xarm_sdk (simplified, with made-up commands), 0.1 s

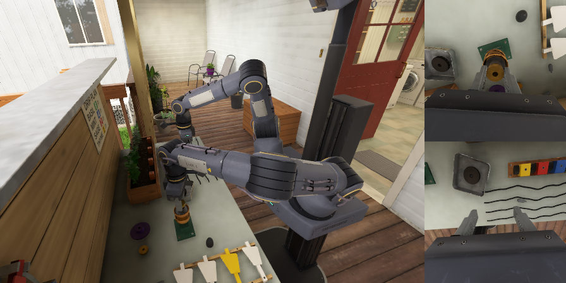R 452 -255 191, 0 0 -100, -1 -100 0, 71. L 535 14 140, 0 0 -100, 39 92 0, 32. Base. Camera 568 536 690, -26 -83 -50, -95 31 -3
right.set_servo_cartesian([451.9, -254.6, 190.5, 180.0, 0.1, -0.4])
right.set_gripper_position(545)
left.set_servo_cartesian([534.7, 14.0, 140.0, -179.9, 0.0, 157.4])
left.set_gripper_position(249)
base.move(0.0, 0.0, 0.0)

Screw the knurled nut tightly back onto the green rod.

right.set_servo_cartesian([452.2, -254.4, 190.4, 179.9, 0.1, -0.4])
left.set_servo_cartesian([534.6, 14.2, 139.4, -180.2, 0.0, 177.1])
left.set_gripper_position(365)
